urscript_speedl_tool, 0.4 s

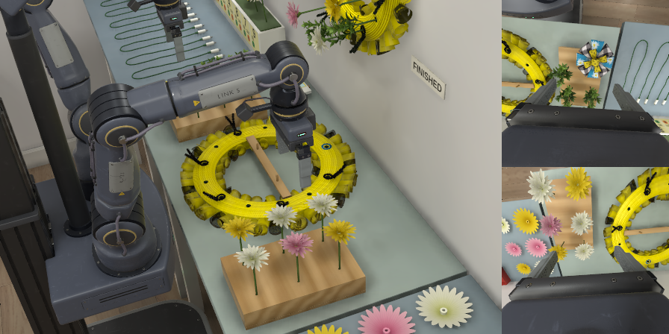R -2 869 1129, 0 100 0, -32 0 95, 110. L -293 901 1723, 0 100 0, -32 0 95, 110. Base. Camera 1136, -6 61 79, 99 10 0

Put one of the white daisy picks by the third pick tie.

speedl(in_tool([0.095, -0.055, 0.036, -0.07, -0.25, -0.15]), a=5) # right
rq_move(93) # right
speedl(in_tool([0.001, 0.000, 0.000, 0.00, 0.00, 0.00]), a=5) # left
rq_move(0) # left
set_base([0.000, 0.000, 0.000])
